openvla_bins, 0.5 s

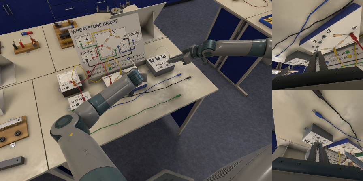R 219 -191 1041, -61 10 79, -54 67 -51, 11. L -6 -91 985, 2 -15 99, -100 -6 1, 11. Base. Camera 828, 3 -59 -81

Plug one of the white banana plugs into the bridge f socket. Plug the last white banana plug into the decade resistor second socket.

126 128 130 128 128 128 0 127 129 129 128 128 128 0 128 128 128
